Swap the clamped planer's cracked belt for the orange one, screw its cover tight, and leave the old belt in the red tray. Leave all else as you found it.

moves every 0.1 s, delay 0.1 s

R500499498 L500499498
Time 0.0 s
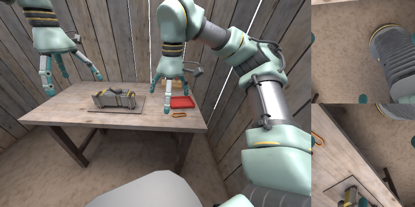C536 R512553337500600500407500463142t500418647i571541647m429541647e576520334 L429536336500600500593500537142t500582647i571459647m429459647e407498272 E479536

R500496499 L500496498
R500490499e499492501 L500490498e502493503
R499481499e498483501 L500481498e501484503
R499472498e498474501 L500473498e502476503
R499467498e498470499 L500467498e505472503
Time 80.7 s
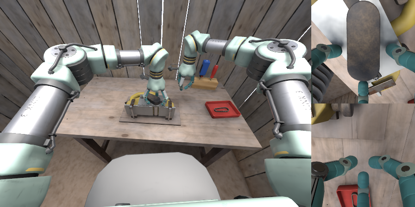C546 R541594380498600496553504584020t500482647i515509647m485509647e581530323 L500599356499600499512501599073t500546648i537479647m460477647e439533322 E497546

L500461498t500496499
R499496498 L500470498
L500482499
hold
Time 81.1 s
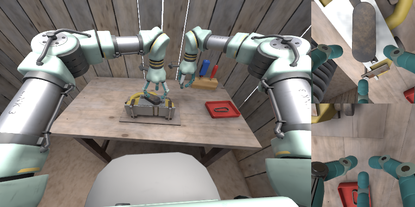C546 R541592380498600496553504585020t500482647i515509647m485509647e581529323 L500587356499600499512501599067t500541647i536479647m464479646e440525320 E497546

hold
hold
hold
B500499502
B500495510
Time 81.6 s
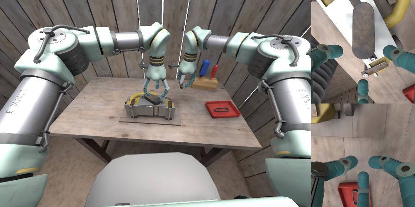C546 R541591380498600496553504585020t500482647i515509647m485509647e581529323 L500585356499600499512501599067t500541647i536479647m464479646e441524320 E497546

B499488522
B499482535
L501499498 B499476546
B499471556
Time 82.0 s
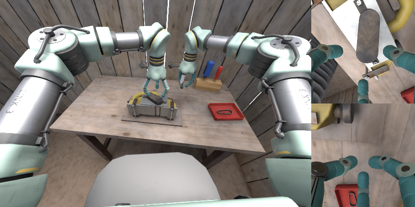C546 R541591380498600496553504585020t500482647i515509647m485509647e582529323 L501585357499600499512501599067t500541647i536479647m464479646e442524320 E497546

B499466564
B500462571
B500460576
B500459580
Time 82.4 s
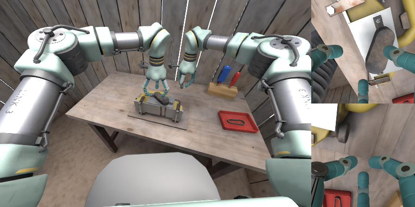C546 R541591380498600496553504585020t500482647i515509647m485509647e581529323 L500585357499600499512501599067t500541647i536479647m464479646e441524320 E497546

B500458580
B500459579
B500461576
R499498499500500500500 B499463571
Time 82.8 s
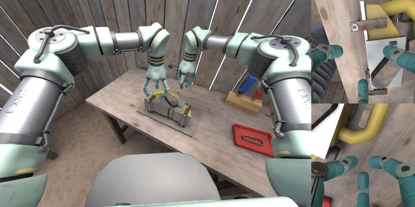C546 R541592380498600496553504585020t500482647i515509647m485509647e581529323 L500585357499600499512501599067t500541647i536479647m464479646e440524320 E497546

B499467563
R499498498 B499472555
B500477545
B499482534
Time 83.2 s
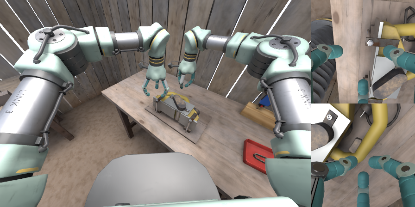C546 R540591380498600496553504585020t500482647i515509647m485509647e580529323 L500585356499600499512501599067t500541647i536479647m464479646e440524320 E497546

B499489521
hold
hold
hold
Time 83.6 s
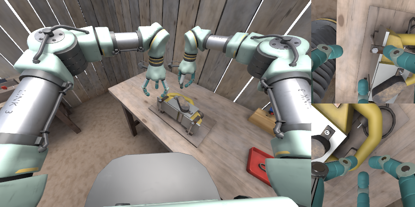C546 R540591380498600496553504585020t500482647i515509647m485509647e580529323 L500585356499600499512501599067t500541647i536479647m464479646e439524319 E497546

hold
hold
hold
E492498
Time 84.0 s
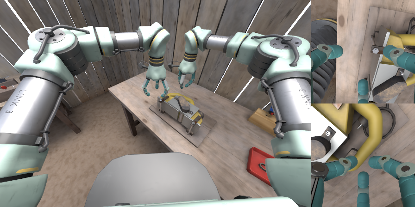C546 R541591380498600496553504585020t500482647i515509647m485509647e581529323 L500585356499600499512501599067t500541647i536479647m464479646e441524320 E497546

E468493
R498498498 E435486
E405480
E390476
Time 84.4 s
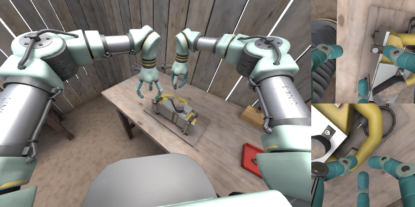C545 R525592383498600496544504590020t500482647i515509647m485509647e571529330 L487585355499600499501501600067t500541647i536479647m464479646e432525313 E491544

E395477
E419483
hold
hold
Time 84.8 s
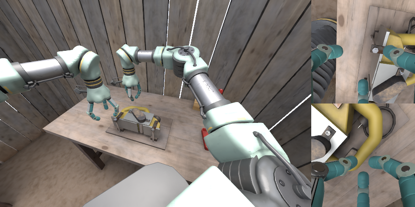C540 R459593378500600496503504600020t500482647i515509647m485509647e523531350 L437587338500600499459501591067t500541647i536479647m464479646e404526275 E466539

hold
hold
hold
hold
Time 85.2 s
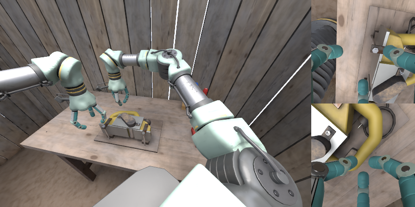C539 R448594375501600496495504600020t500482647i515509647m485509647e514531351 L429587332500600499452501588067t500541647i536479647m464479646e401527268 E462538

hold
R515496503500513499500t500493500i507503500m493503500
R529493507501527499500t500485500i514508500m486508500
R543489512501539499500t500480500i518510500m482510500
R549488514501544499500i514508500m486508500
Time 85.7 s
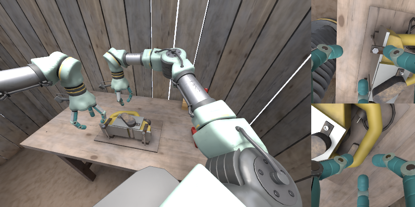C539 R454593377501600496513504599039t500471647i523514647m477514647e518531352 L429587332500600499452501588067t500541647i536479647m464479646e401527268 E462538

R551488515501546498500
R551488514500547498500
R551488514500547498500 L499499498
R550488514501547498500
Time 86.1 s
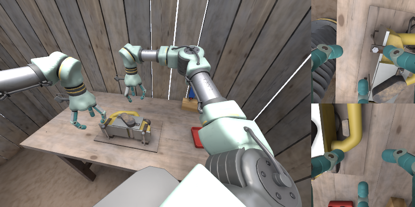C539 R471589382500600497563503578063t500460647i534520647m466520647e533529354 L429587332500600499452501588067t500541647i536479647m464479646e401527268 E462538

R551488514501547498500
R551488514501547498500
R551488514500547498500
R551488514501547498500
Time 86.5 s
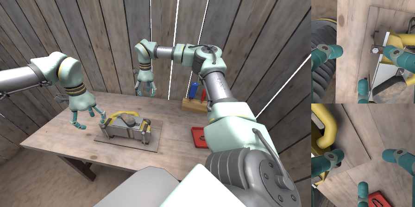C539 R488585388500600497594501533064t500460647i534520647m466520647e548528354 L428587332500600499452501588067t500541647i536479647m464479646e401527268 E462538

R550488514501547498500
R550488514501547499500
R550488515501547499500
R551488515501547499500
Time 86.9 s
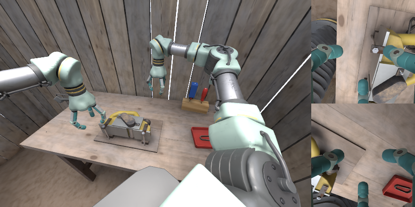C539 R506582393500600498597499477064t500460647i534520647m466520647e560529352 L428587332500600499452501588067t500541647i536479647m464479646e401527268 E462538

R551488514501547499500
R550488514500547499500
R550488514500547499500
R550487514500547499500
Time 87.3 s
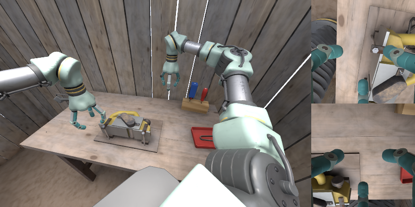C539 R523578399500600498570499429064t500460647i534520647m466520647e570529349 L428587332500600499452501588067t500541647i536479647m464479646e400527268 E462538

R550488514501547499500
R549488514501546499500
R547489513501546499500
R544490512501546499500
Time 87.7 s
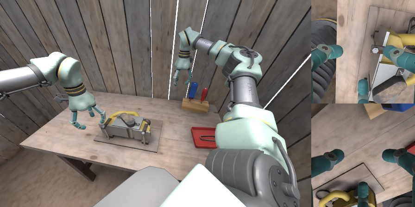C539 R540575405499600499522499402064t500460647i534520647m466520647e577530347 L428587332500600499452501588067t500541647i536479647m464479646e400527267 E462538

R540492510500547499500
R537493510500546499500
R536495509500541499500
R535497509501534499500
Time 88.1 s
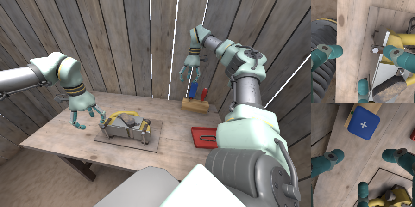C539 R554572409499600499467499406064t500460647i534520647m466520647e579530346 L428587332500600499452501588067t500541647i536479647m464479646e400527267 E462538

R532502508501522499500
R526505506
R516506503
hold
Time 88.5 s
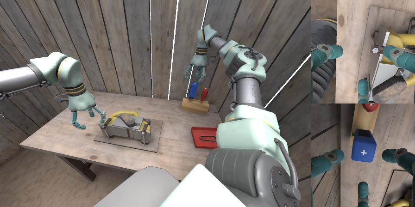C539 R564574413500600500444500417064t500460647i534520647m466520647e580531346 L428587332500600499452501588067t500541647i536479647m464479646e400527267 E462538

hold
hold
hold
hold
R500498497
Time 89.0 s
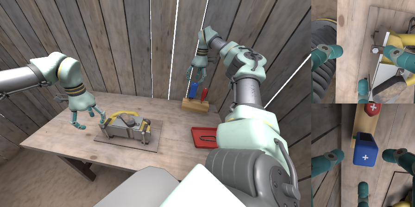C539 R565574413500600500445500417064t500460647i534520647m466520647e580532346 L428587332500600499452501588067t500541647i536479647m464479646e400527267 E462538

R499498497
hold
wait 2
R501507497
R502517496501499500500
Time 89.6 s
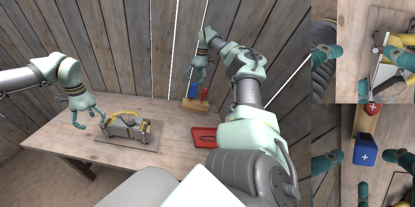C539 R565574413500600500445500417064t500460647i534520647m466520647e581532345 L428587332500600499452501588067t500541647i536479647m464479646e400527267 E462538

R503532496
R501542497500499501500
R501549497
R500550498
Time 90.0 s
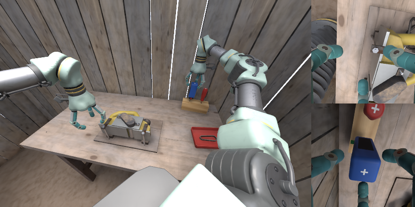C539 R566586413500600500446500416064t500460647i534520647m466520647e584537345 L428587332500600499452501588067t500541647i536479647m464479646e400527268 E462538

R499543498
R499534498
R499523497
R500515497
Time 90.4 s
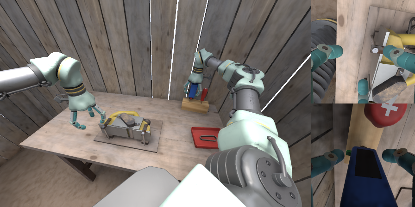C539 R566601412500600500446499416064t500460647i534520647m466520647e587545345 L428587332500600499452501588067t500541647i536479647m464479646e400527267 E462538

R500507498
hold
R500499498
Rt500505500i496498500m504498500
Rt500513500i490494500m511494500
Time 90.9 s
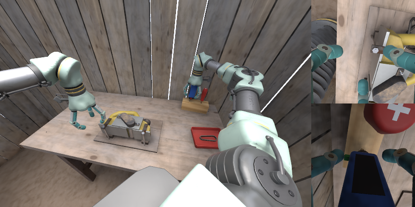C539 R566604412499600500446500416064t500460647i534520647m466520647e587547345 L428587332500600499452501588067t500541647i536479647m464479646e400527267 E462538

Rt500513500i490494500m511494500
Rt500512500i490494500m511494500
Rt500506498i493496498m506496498
Rt500518492i478486489m519489490
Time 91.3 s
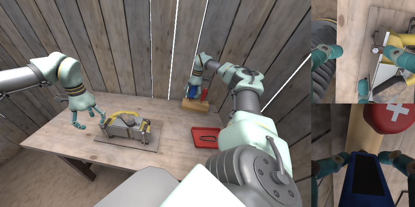C539 R566604412499600500446500416045t500470648i528517648m475515647e588547344 L428587332500600499452501588067t500541647i536479647m464479646e400527267 E462538

Rt500529484i465479477m532481478
Rt500526488i469481482m528484483
Rt500525487i469480481m528485483
Rt500528486i467477478m531483480
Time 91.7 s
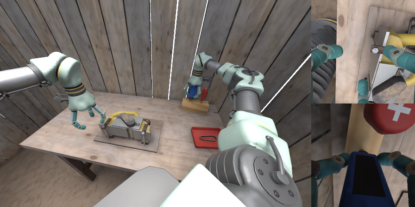C539 R566604412499600500446500416041t500472646i526517647m477513646e588547344 L428587332500600499452501588067t500541647i536479647m464479646e400527267 E462538

Rt500531483i464475474m534481476
hold
Rm534482476
Rm534482477
R500495498 L500498499501499499500t500505500i504498500m496498500
R500485498 L498497504504494495500t500513500i511494500m489494500
R500471498 L496496509508488489500t500520500i518490500m482490500
R499454498 L492495516512481481500t500525500i522487500m478487500
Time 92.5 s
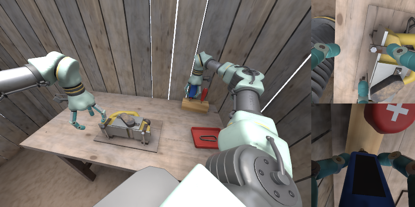C539 R566603412499600500446499416041t500472646i526517646m477513646e587546344 L428587333503600501449500586082t500550647i542476647m458476647e399527267 E462538

R496444496 L490494520514476476500t500526500i523486500m477486500
R484444490501499499500i465474474m534482477 L490494523514474472500t500518500i518489499m482489499
R469451483500497499500 L491494524512473470500t500509500m489494499
R454463477500490500500 L491494524510475468500t500506500
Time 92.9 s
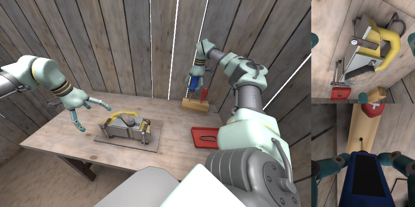C539 R563586411499600500446500416041t500472646i526517646m477513646e586540344 L426585341527594520429505570142t500579647i569460647m432460646e391537262 E462538

R446474473500483500500 L491494524509476468500
R442481471500480500500 L492495521507480471500t500501499
R440485470500480500500 L494496516505484476500
R440486469500482500500i465473474m534483477 L496497509503491485500t500499500
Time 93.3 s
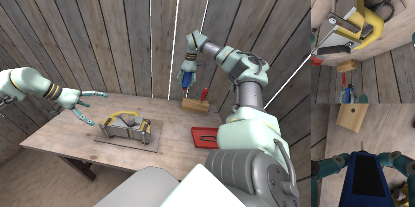C539 R545577403500600501462501407041t500472646i526517646m477513646e584535345 L424583350550577539418528550142t500582647i571459646m429459646e385551258 E462538

R440488469500483500500
R440488469499483501500 L500498499501499498500
R440488470499483501500
R440487470500483501500
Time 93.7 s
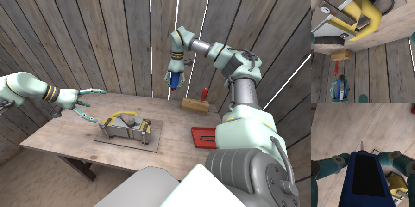C539 R525574393500600500482500402041t500472646i526516646m478514646e578532347 L423583352555571544418535546142t500582647i571459646m429459646e384556257 E462538

R440487470500484500500 L500498498
R440488470500484500500
R439488470500484500500e457486508
R440488470500483500500
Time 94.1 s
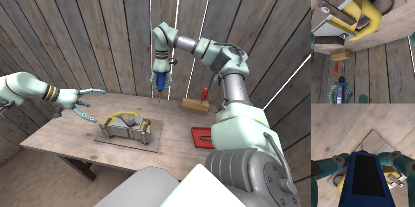C539 R504570383500600500502500400041t500472646i526516646m478514646e567529350 L423583352555571544418535546142t500582647i571459646m429459646e384556257 E462538

R440488469500483501500i465472474
R440488469500484501500
R440488470500484501500
R440487470500484500500
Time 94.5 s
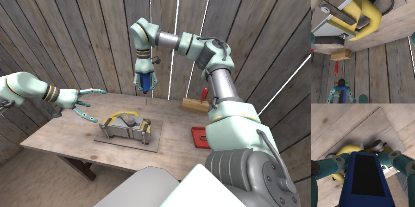C539 R483567373500600500522500402041t500472646i527516646m478514646e552524352 L423583353555571544418535546142t500582647i571459646m429459646e385556258 E462538

R440487470500483500500
R440488469500483500500m533483479
R440488470500484501500
R445489472500485501500
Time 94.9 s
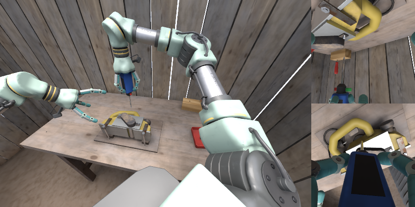C539 R463564363500600500541500409041t500472646i527516646m478514646e533520351 L424583353555571544418535546142t500582647i571459646m429459646e385556258 E462538

R453490476500487501500
R470493483500491500500
hold
R497497497
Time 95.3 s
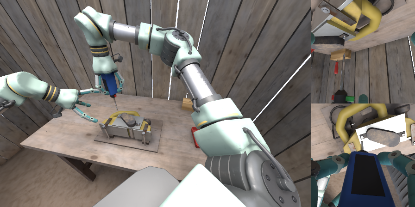C539 R448561356500600500553500415041t500472646i527516646m478514646e518517347 L424583353555571544418535546142t500582647i571459646m429459646e385556258 E462538

hold
hold
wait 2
Ri465472473m532483479
R501498499
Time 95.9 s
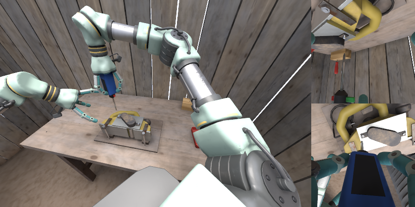C539 R448561356500600500553500415041t500472646i527516646m478514646e516517346 L424583353555571544418535546142t500582647i571459646m429459646e385556258 E462538

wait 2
L508498498
R501498498m531483480 L514497497
L519497494
L517498491
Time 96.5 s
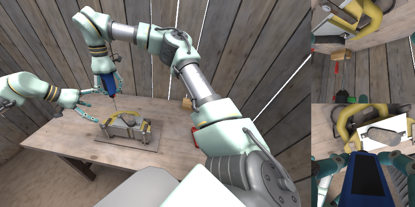C539 R448561356500600500553500415041t500472646i527516646m478514646e517517346 L426583352555571544418535546142t500582647i571459646m429459646e385556258 E462538

L512498491500500499500
hold
Lm501496500
hold
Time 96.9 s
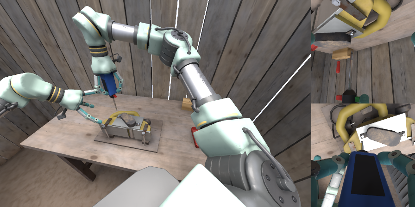C539 R448561356500600499553500415041t500472646i527516646m478514646e517517347 L430582350556571544419536546142t500582647i571459646m429460646e384556257 E462538

hold
L495499503
Rm530483481 L489499506
L482499503
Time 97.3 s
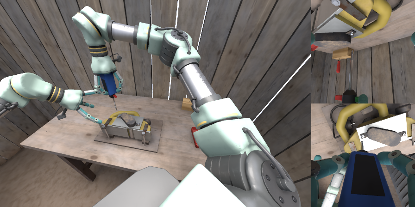C539 R448561356500600500553500415041t500472646i527516646m478514646e516517347 L429582351556571544419536546142t500582647i571459646m429459646e384556257 E462538

R501500499 L478498497
R501508498500500499500 L478498491m500501500
R500516498500500498500 L481498488
R500522497 L489499490
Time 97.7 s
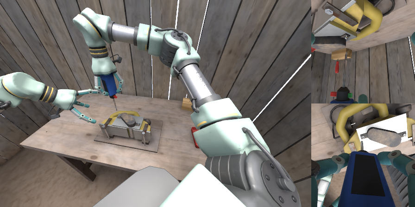C539 R448563356500600500554499416041t500472646i527516646m478514646e517517347 L422582350556571544419536546142t500582647i571459646m429459646e384556256 E462538

R501521498 L495499494
R501514498
hold
hold
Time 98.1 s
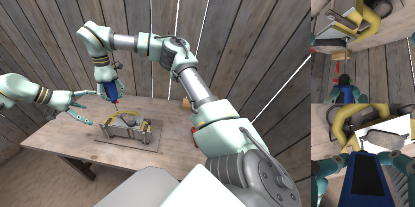C539 R448570356502600499553499415041t500472646i527516646m478514646e517521349 L420583349556571544419536546142t500582647i571459646m429459646e382556254 E462538

R501498498500500500500t501531484m529484482
hold
hold
R500502499
R500506499500500499500
